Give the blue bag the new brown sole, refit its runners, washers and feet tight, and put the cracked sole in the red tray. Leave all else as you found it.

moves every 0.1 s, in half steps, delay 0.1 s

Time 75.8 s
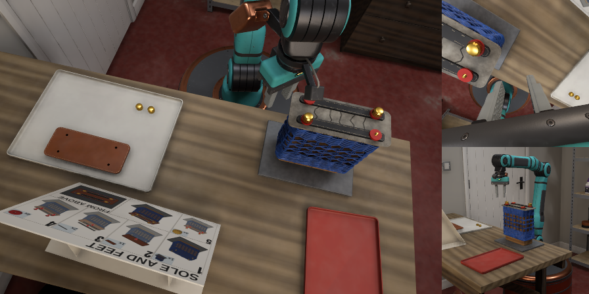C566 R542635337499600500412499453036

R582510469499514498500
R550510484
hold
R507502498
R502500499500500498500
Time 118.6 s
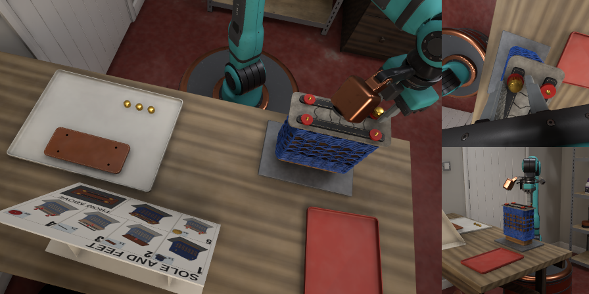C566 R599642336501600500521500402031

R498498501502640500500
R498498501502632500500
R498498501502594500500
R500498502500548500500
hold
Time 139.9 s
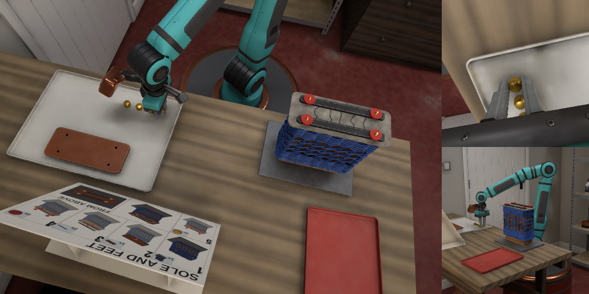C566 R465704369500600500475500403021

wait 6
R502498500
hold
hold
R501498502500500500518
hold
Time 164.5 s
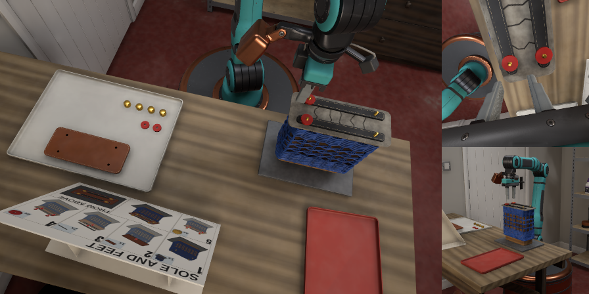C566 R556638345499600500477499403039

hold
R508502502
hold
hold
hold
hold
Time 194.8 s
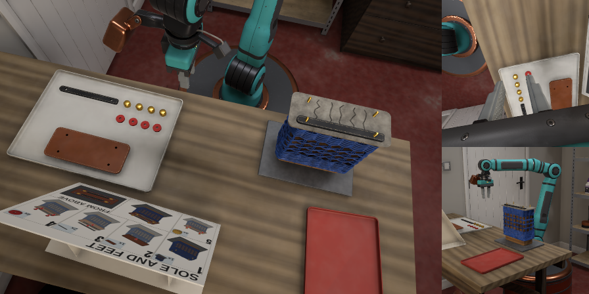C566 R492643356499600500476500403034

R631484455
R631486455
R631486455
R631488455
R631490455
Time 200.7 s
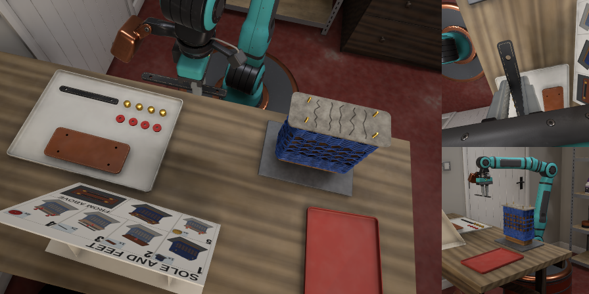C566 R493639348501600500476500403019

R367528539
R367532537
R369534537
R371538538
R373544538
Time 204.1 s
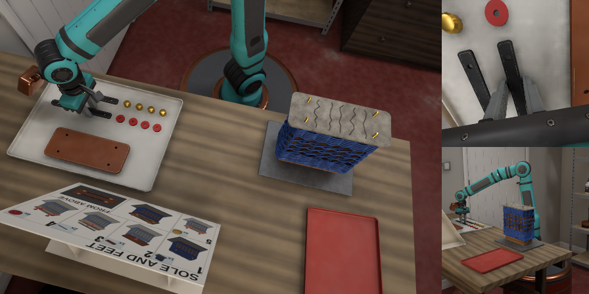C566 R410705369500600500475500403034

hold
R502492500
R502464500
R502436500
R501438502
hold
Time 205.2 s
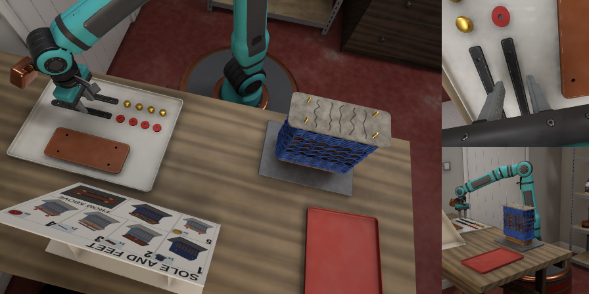C566 R409697369500600500475500403035

R526396496500500500540
R541382492500500500540
R561380488500500500535
R578384485
R594396480
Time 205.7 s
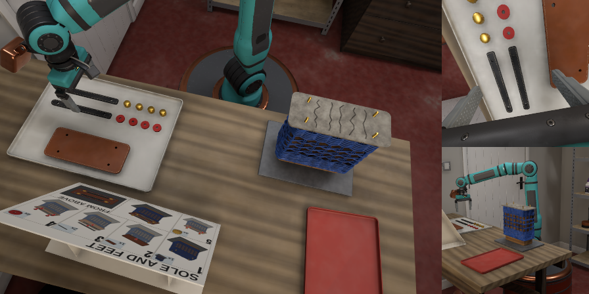C566 R417675368500600500475500403110

R605406477
R613418477
R619428477
R626436474
R629444473
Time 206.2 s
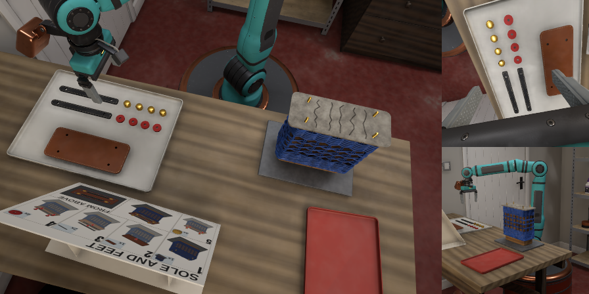C566 R437658363499600500475500403110

R631452471
R633458472
R635462472500498498500
R637466473
R637470471
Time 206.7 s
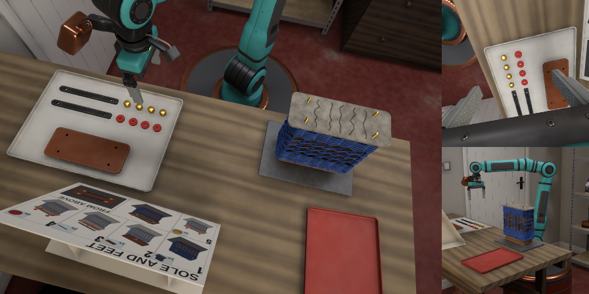C566 R465648357499600500475500403110

R637472471
R637476471
R637478471
R638482469
R638484469
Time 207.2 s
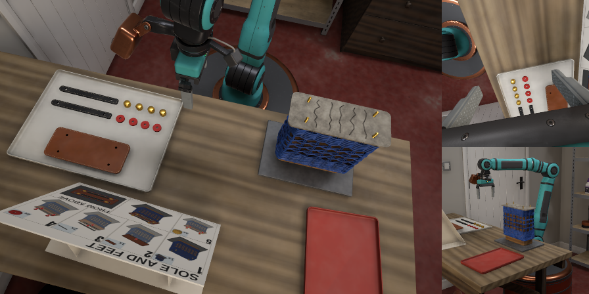C566 R497642351499600501476500403110

R638486469
R637488471
R640490469
R640492469
R640492469499498498500
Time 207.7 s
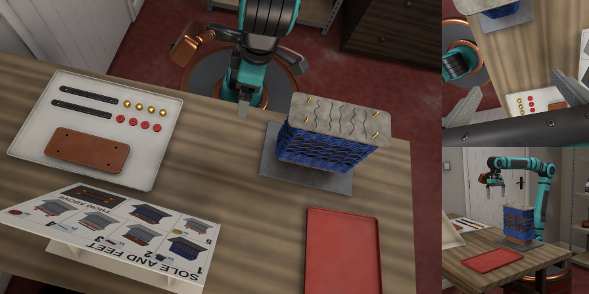C566 R526639344499600501476500403110

R640494469
R639494471
R639496471
R640498469
R640498469
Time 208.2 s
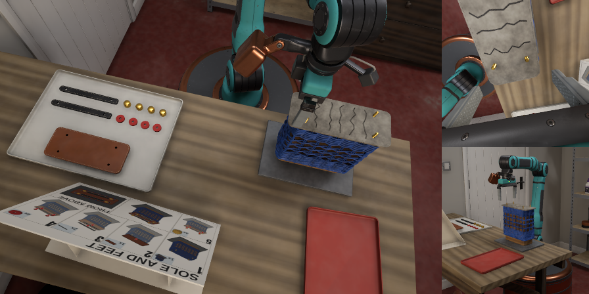C566 R556638338498600500476500403110

R638500469
R631500471
R609506476
R585510482
R550510490
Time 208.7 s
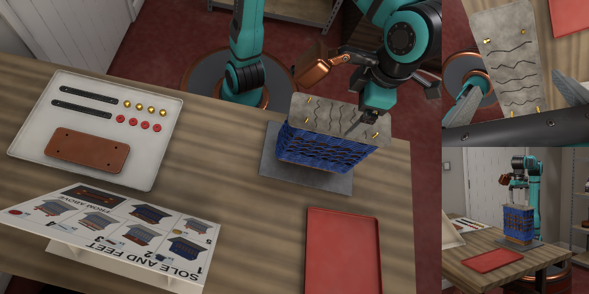C566 R582638332499600500476500403110

R524506496
hold
hold
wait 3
R498500501
hold
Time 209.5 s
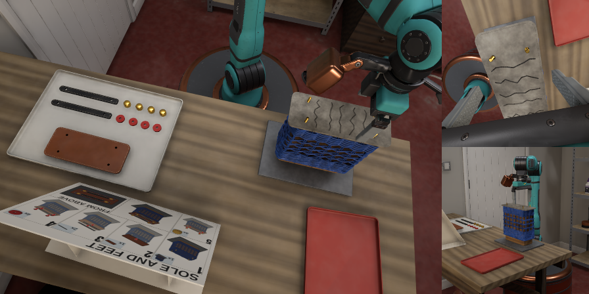C566 R587639331500600500476500403110

hold
hold
R497512503
R497528503
R497538503
R500534502
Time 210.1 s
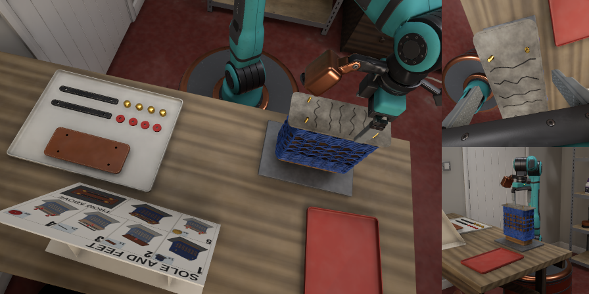C566 R587641331500600500476500403110

R500522502
hold
hold
hold
R500498502500500500460
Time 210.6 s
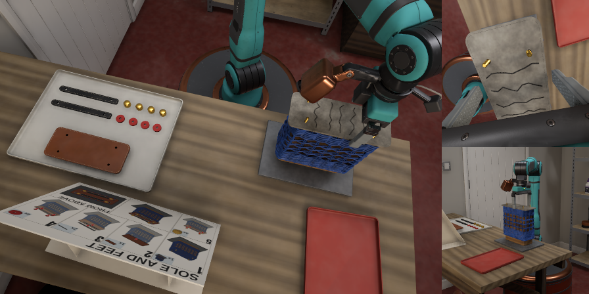C566 R587647331500600500476500403110

R500498502500500500460
R500498502500500500460
R500498502500500500490
R500498502500500500490
R500498502500500500490
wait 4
R499486504
R499474504
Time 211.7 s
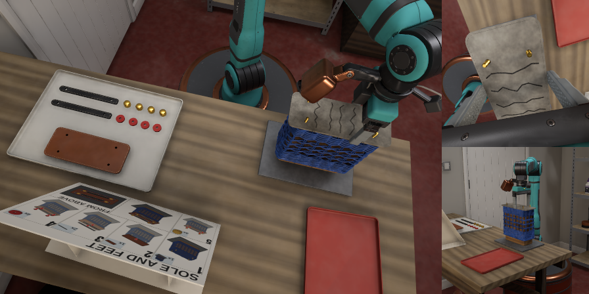C566 R587647331500600500476500403095

R500460502
R494452499
R473446491
R445442480
R412458465
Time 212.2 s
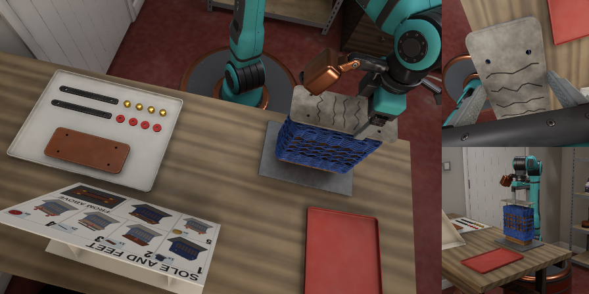C566 R585638330500600500477500403095

R388476453
R373492447500500500500
R367496446
R367498446
R367500446
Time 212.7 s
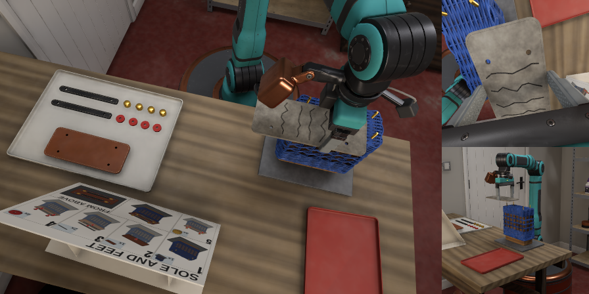C566 R561634319501600501477501403095

R369512446
R373528449
R388558455
R405586461
R427612471
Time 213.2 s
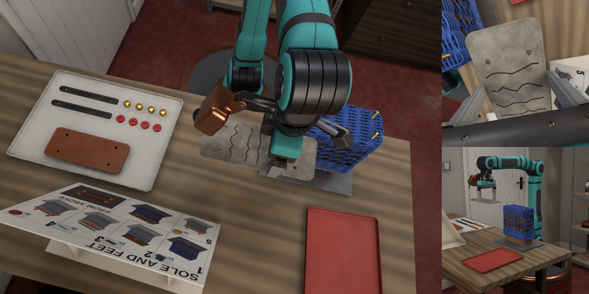C566 R535640308501600501477501403095

R445626480
R462634486
R473638491
R481640495
R488640499
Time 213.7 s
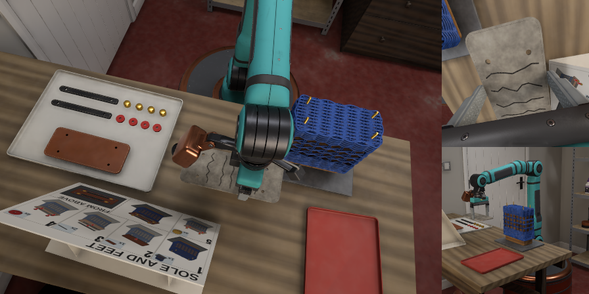C566 R524668303501600501477501403095

R494640500
R498638501
R500624502
R500606502
R500576502
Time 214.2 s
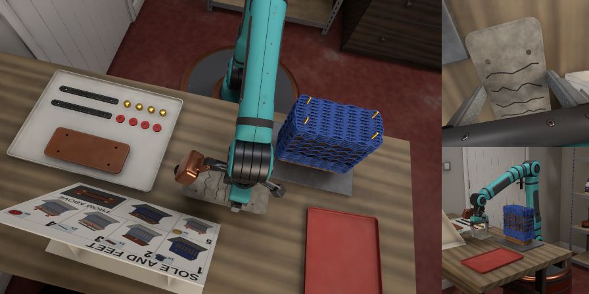C566 R523697303500600501477501403095

R500550502
R500524502
hold
R501500502
hold
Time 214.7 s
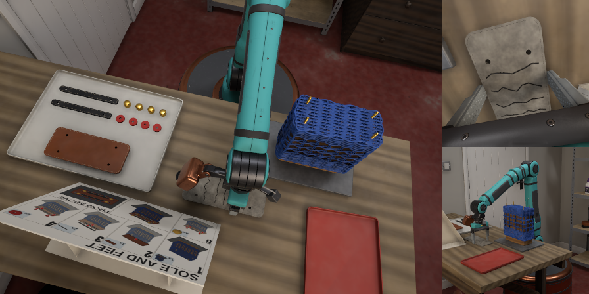C566 R523706303500600500477500403095

hold
hold
hold
R500498502500500500515
hold
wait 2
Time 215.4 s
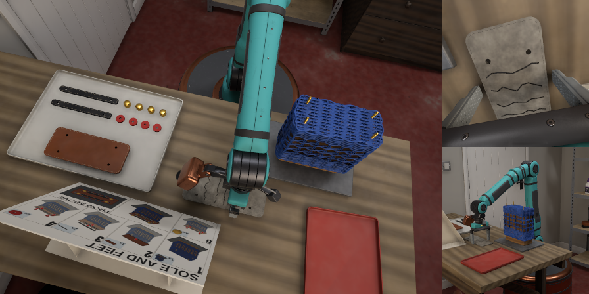C566 R523706303500600500477500403110

R500494502
R495468503
R486438505
R464414514
R437406521
R410414529
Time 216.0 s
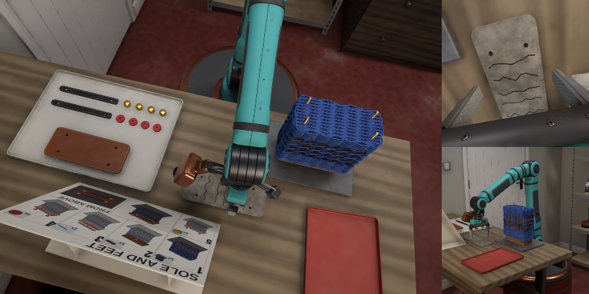C566 R521699304500600500477500403110

R392430535
R381444538
R376456541
R372464542500502502500
R370472541
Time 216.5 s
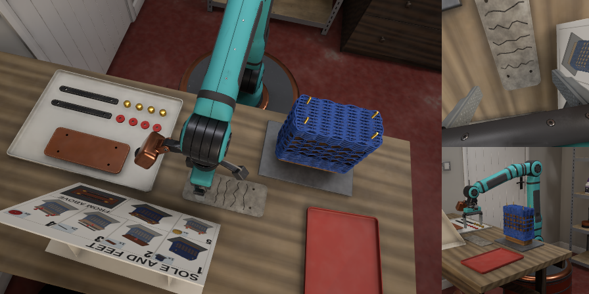C566 R499684310501600500477500403110

R369478543
R369482543
R367484543
R367486543
R367490543
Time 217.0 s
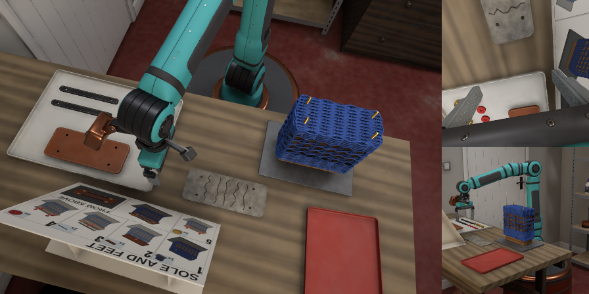C566 R471679319501600500476500403110

R367492543
R367496543
R369496543
R372498542501502502500
R377498539
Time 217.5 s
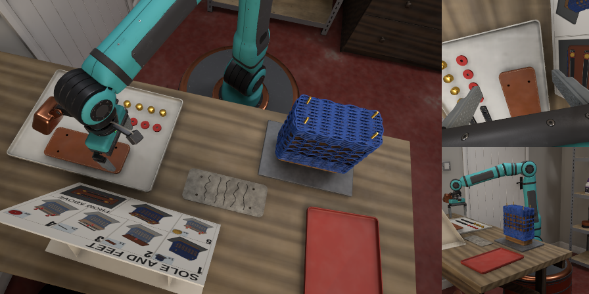C566 R445678326501600500476500403110

R397504534
R421508527
R452508517
hold
hold
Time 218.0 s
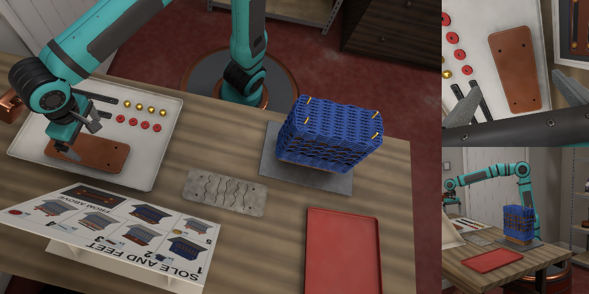C566 R422678333500600500475500403110

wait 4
R503498503
hold
R504496501
R504496501
hold
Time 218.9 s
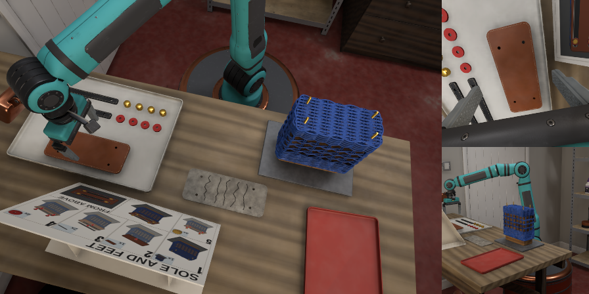C566 R421679333500600500475500403110

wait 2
R502520500
R504544501
R504572501
R504586501
R504590501
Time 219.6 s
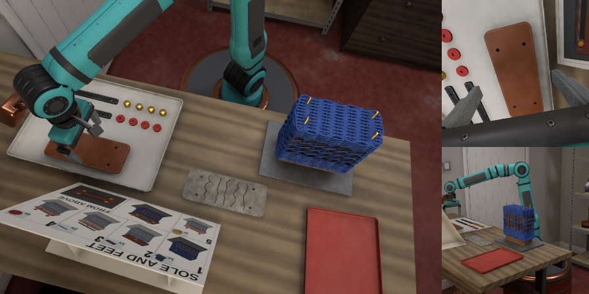C566 R421685333500600500475500403110

R502584500
R502566500
R501548502
R503528503
hold
